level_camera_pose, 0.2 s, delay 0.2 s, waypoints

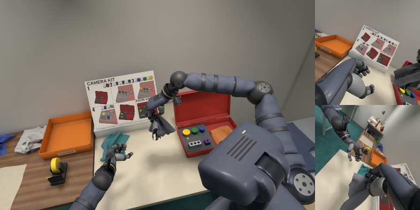R -49 644 661, 0 100 0, -100 0 -3, 0, tips 17 49 120, 24 59 125, 4 54 123, -13 52 122, -28 54 109. L -191 754 576, 64 49 59, 68 0 -74, 36, tips 15 -23 124, 21 -73 125, 4 -74 125, -13 -73 122, -28 -76 109. Base. Camera 977, -4 64 76, 100 7 0
R488661415500600500400500497000t500500500i500500500m500500500r500500500l500500500 L452688394564549559568500426036t500500500i500500500m500500500r500500500l500500500 B500500500

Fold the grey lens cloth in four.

Rt502522487i496480492m501496498r500501500 L458686394558548566575500434027t501491498i500505500m500503499r500502500l500502500
